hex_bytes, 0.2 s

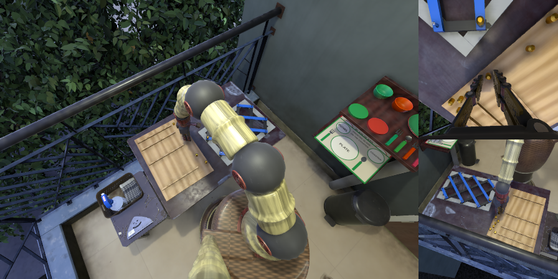R -134 1014 499, 0 100 0, -10 0 -100, 26. Base. Camera 1682, 0 90 43, 100 0 0

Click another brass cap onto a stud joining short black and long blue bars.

7FA7FD8867FB806800E0E800800800
